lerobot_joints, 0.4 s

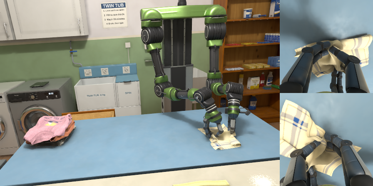R joints -27 11 93 9 -66 166, 533 24 868, -2 -2 -100, -77 -64 3, 9, tips 0 -22 145, 12 3 147, -12 6 147. L joints -7 1 107 13 -70 160, 525 143 881, 0 0 -100, 89 -45 0, 0, tips 0 14 143, 12 2 145, -12 1 144. Torso joints 668. Base. Camera 1483 -430 1458, -95 7 -31, 9 99 -6
{"right_j1.pos": -27.0, "right_j2.pos": 11.2, "right_j3.pos": 92.6, "right_j4.pos": 8.6, "right_j5.pos": -66.4, "right_j6.pos": 166.2, "right_grip.pos": 7, "right_thumb_x.pos": 0.0, "right_thumb_y.pos": -22.3, "right_thumb_z.pos": 145.3, "right_index_x.pos": 11.5, "right_index_y.pos": 2.7, "right_index_z.pos": 147.2, "right_middle_x.pos": -11.5, "right_middle_y.pos": 5.7, "right_middle_z.pos": 146.9, "left_j1.pos": -6.9, "left_j2.pos": 1.2, "left_j3.pos": 106.7, "left_j4.pos": 13.4, "left_j5.pos": -70.1, "left_j6.pos": 159.9, "left_grip.pos": 0, "left_thumb_x.pos": 0.0, "left_thumb_y.pos": 13.9, "left_thumb_z.pos": 143.1, "left_index_x.pos": 11.5, "left_index_y.pos": 2.1, "left_index_z.pos": 144.9, "left_middle_x.pos": -11.5, "left_middle_y.pos": 1.1, "left_middle_z.pos": 143.6, "t1.pos": 667.7, "forward.pos": 0.0, "left.pos": 0.0, "turn_left.pos": 0.0}

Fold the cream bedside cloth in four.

{"right_j1.pos": -27.0, "right_j2.pos": 11.2, "right_j3.pos": 92.0, "right_j4.pos": 8.5, "right_j5.pos": -66.3, "right_j6.pos": 166.1, "right_grip.pos": 0, "right_thumb_x.pos": 0.0, "right_thumb_y.pos": -2.9, "right_thumb_z.pos": 137.6, "right_index_x.pos": 11.5, "right_index_y.pos": -13.9, "right_index_z.pos": 139.0, "right_middle_x.pos": -11.5, "right_middle_y.pos": -9.8, "right_middle_z.pos": 139.5, "left_j1.pos": -6.9, "left_j2.pos": 1.2, "left_j3.pos": 106.7, "left_j4.pos": 13.4, "left_j5.pos": -70.1, "left_j6.pos": 159.9, "left_grip.pos": 0, "left_thumb_x.pos": 0.0, "left_thumb_y.pos": -7.9, "left_thumb_z.pos": 131.8, "left_index_x.pos": 11.5, "left_index_y.pos": 19.8, "left_index_z.pos": 134.3, "left_middle_x.pos": -11.5, "left_middle_y.pos": 15.8, "left_middle_z.pos": 134.9, "t1.pos": 667.4, "forward.pos": 0.0, "left.pos": 0.1, "turn_left.pos": 0.0}
